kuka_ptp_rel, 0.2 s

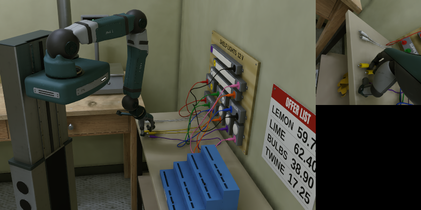R joints -69 77 114 -50 -16, 210 397 5, 17 -2 -98, 15 99 1, 18, tips 17 24 107, 17 70 108, 6 43 74. Torso joints 901. Base. Camera 879 -1002 854, -37 83 -41, 91 41 2

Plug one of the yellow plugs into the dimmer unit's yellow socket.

PTP_REL {A1 -0.09, A2 -0.53, A3 0.58, A4 -0.05, A5 0.06}
GRIP(18.3)
